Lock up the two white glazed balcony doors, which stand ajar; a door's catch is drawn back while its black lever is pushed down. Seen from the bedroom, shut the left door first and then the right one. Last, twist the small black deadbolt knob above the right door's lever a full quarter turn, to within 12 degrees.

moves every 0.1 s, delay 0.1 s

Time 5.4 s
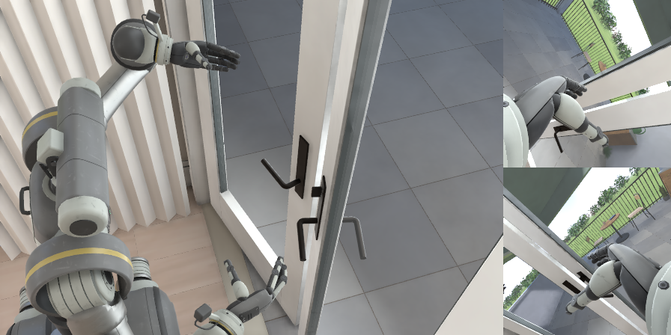C551 R501719367495506600600501505081t513490603i518589604m503590605r489590602l476588586e450791316 L483681468580501440445462425081t513510603i518411604m503411605r489410602l476412586e422728530

hold
R499496500e497496497 L498496499
R497489499500500499500e492487491 L496488499500500499500e493489499
R495480498e488478488 L494479498e487482497
R496474499500500499500e488471487 L494474498501500499500e485477495
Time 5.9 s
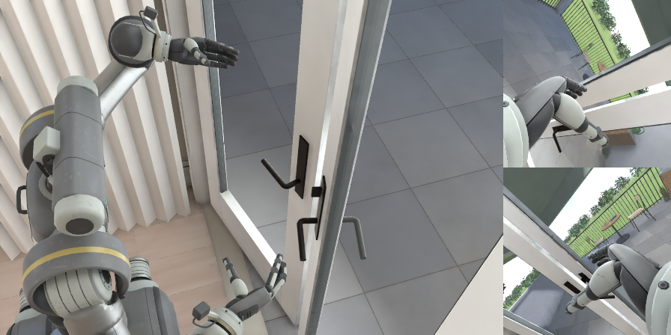C551 R499714366495506600600500505081t513490603i518589604m503590605r489590602l476588586e447785312 L482676467580500440445463425081t513510603i518411604m503411605r489410602l476412586e420723529

R499471500e490467486 L498472499e486475494
R501475500e490469489 L501475501e488478494
R502479500e490472492 L503479501e487480495
R501481500e489474493 L502481501e488481496
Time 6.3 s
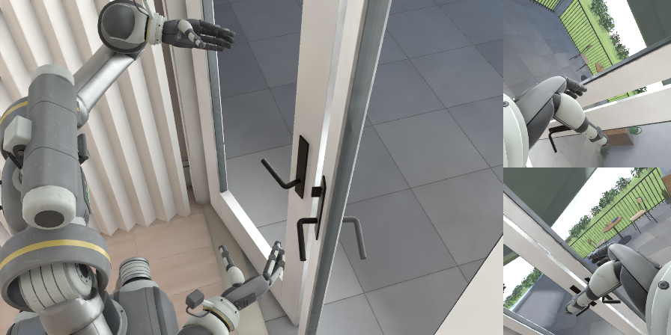C551 R499702366495506600600499505081t513490603i518589604m503590605r489590602l476588586e443771307 L481664467580501440444464425081t513510603i518411604m503411605r489410602l476412586e414713526

R501481501e490473492 L502482501e489481496
R502482501500500501500e490473491 L503482501499500501500e491481496
R503485500e489474491 L504485501e491483496
R503491500500500501500e487478493 L504491501e490487498
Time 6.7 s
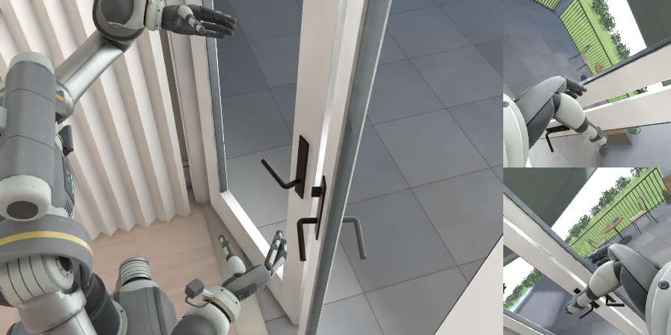C551 R500694366495506600600500505081t513490603i518589604m503590605r489590602l476588586e439759303 L482657467580501440445462426081t513510603i518411604m503411605r489410602l476412586e410705524

R502498501e490487494 L503499501500500501500
R502501501 L502502501
hold
hold
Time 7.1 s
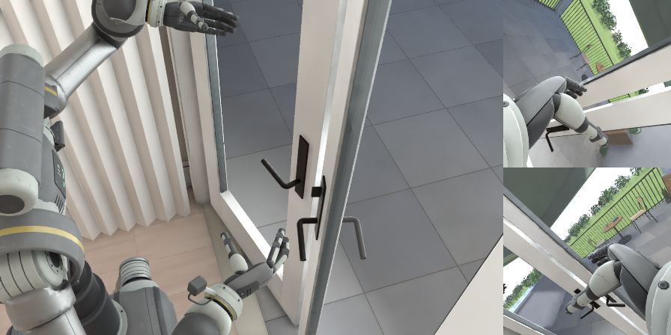C551 R501694367495506600600501505081t513490603i518589604m503590605r489590602l476588586e436756302 L484657468580502440445462426081t513510603i518411604m503411605r489410602l476412586e408703524

hold
Lt501500500i500499500
Lt517490502i501494498m500497500r500499500
Lt542465496i502486493m500488497r499493498l499498499
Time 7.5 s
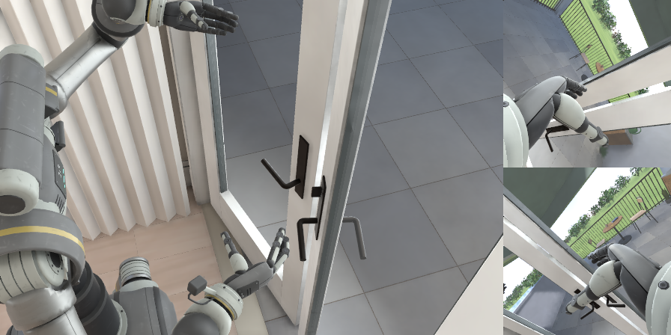C551 R501694367495506600600501505081t513490603i518589604m503590605r489590602l476588586e437756302 L483657468580502440445462426081t516509604i518410604m503410605r489410602l476412586e408703524

Lt549440481i504474483m500473491r498487494l496494495
Lt529425465i504476482m500468484r497477487l493489491
Lt496432462m500475484r497477484l492488489
R500500500 Lt483457473i501494493m500489491
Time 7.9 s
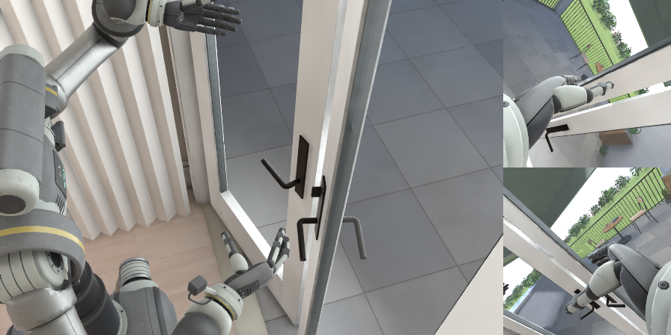C551 R501694367495506600600500505081t513490603i518589604m503590605r489590602l476588586e437756302 L483656468580501440445462426040t565433573i522384587m503377591r487387590l471404580e408703524

Lt485482489m500494494l496493492
Lt493495499i499506504m501501501l498498497
Lt500501501i498525510m501518511r500510507l499501501
Lt503504503i498541505m501540513r502530512l502516508
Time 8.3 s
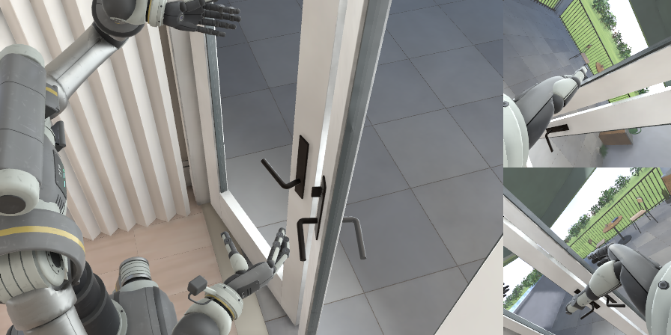C551 R501694367495506600600500505081t513490603i518589604m503590605r489590602l476588586e436756302 L483656468580501440445462426018t550415563i521391593m504377591r486382586l467400576e408703524

Lt502503503i498539497m500549504r503543506l505532506
Lt502502502i499522493r502538499l505536500
Lt501502502m500517495r501525493l503526493
Lt502502501i500504497m500507497
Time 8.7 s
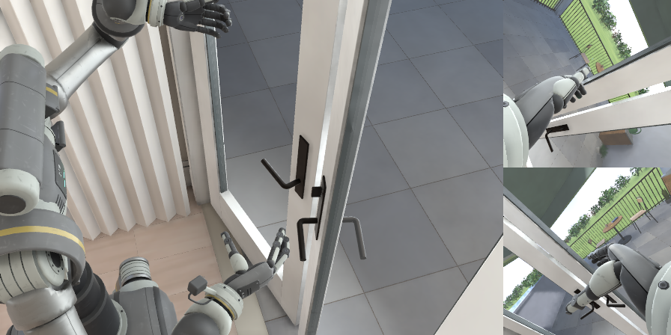C551 R501694367495506600600500505081t513490603i518589604m503590605r489590602l476588586e436756302 L483656468580501440445462426000t553418566i519430590m504426595r488429591l473438580e408703524

Lt501502501
Rt501500500i500501500
Rt517510502i501506498m500503500r500501500
Rt542535496i502514493m500511497r499507497l499502499
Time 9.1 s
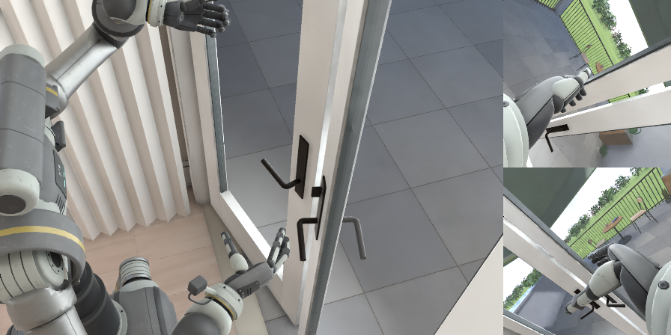C551 R501694367495506600600500505081t516491604i518590604m503590605r489590602l476588586e436756302 L483656468580501440445462426000t554420567i519432588m504429594r489434589l473442577e408703524

Rt549560481i504526483m500527491r498513494l496507495
Rt529575465i504524482m500532484r497525485l493511491
Rt496568462m500522488r497519488l492512489
Rt483543473i501506493m500511491r498516487
